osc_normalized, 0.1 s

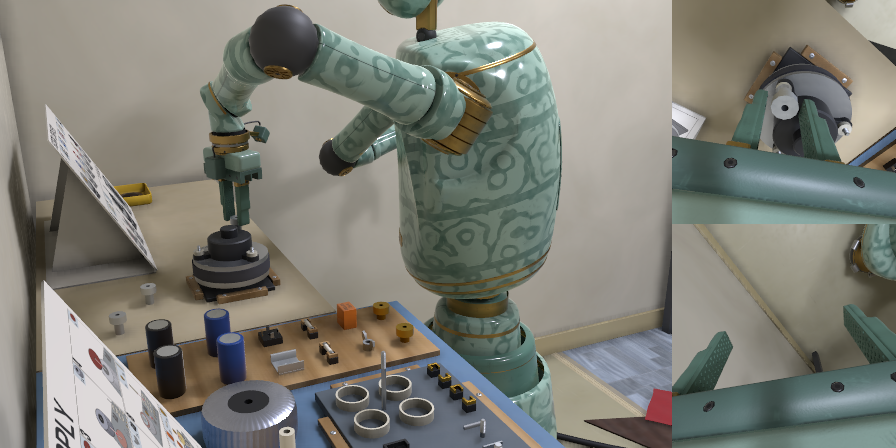R 34 -523 752, -2 -1 -100, 0 100 -1, 110. L 463 145 929, -1 0 -100, -68 73 1, 33. Base. Camera 267 1376 1328, 1 -95 -32, -100 0 -3

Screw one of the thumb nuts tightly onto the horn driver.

[0.000, 0.000, 0.000, 0.000, 0.000, 0.000, -1.00, -0.003, 0.006, -0.003, 0.000, 0.001, 0.008, 1.00, 0.000, 0.000, 0.000]
